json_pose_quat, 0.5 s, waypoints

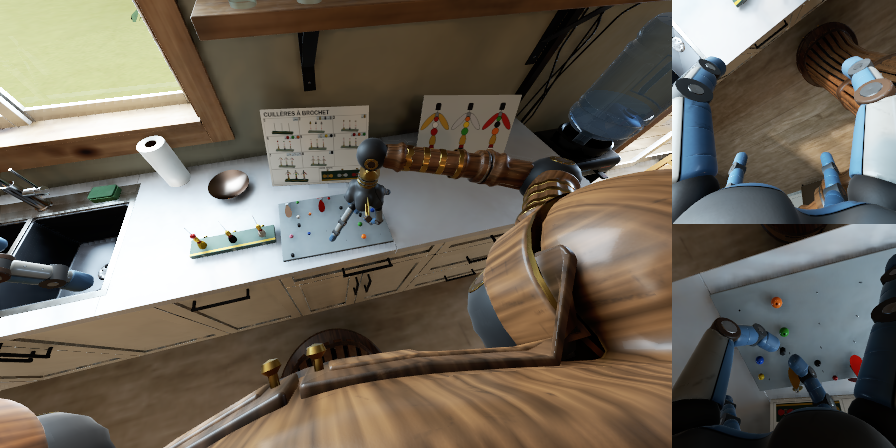R 521 -253 73, 0 0 -100, 90 44 0, 25, tips 0 -22 163, 145 0 158, 0 23 163, -146 0 158. L 265 360 485, 0 0 -100, 15 -99 0, 195, tips 0 110 179, 110 0 179, 0 -110 179, -110 0 179. Base. Camera 101 -20 749, 52 -17 -84, -30 -95 0
{"right": {"position": [0.521, -0.253, 0.073], "rotation": [0.001, 0.528, 0.849, 0.001], "gripper": 0.025, "thumb": [0.000, -0.022, 0.163], "index": [0.145, 0.000, 0.158], "middle": [0.000, 0.023, 0.163], "ring": [-0.146, 0.000, 0.158]}, "left": {"position": [0.265, 0.360, 0.485], "rotation": [0.000, 0.997, 0.073, 0.000], "gripper": 0.195, "thumb": [0.000, 0.110, 0.179], "index": [0.110, 0.000, 0.179], "middle": [0.000, -0.110, 0.179], "ring": [-0.110, 0.000, 0.179]}, "base": [0.000, 0.000, 0.000]}

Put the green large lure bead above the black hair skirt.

{"right": {"position": [0.520, -0.253, 0.011], "index": [0.145, 0.000, 0.159]}, "left": {"rotation": [0.001, 0.997, 0.073, -0.001]}}
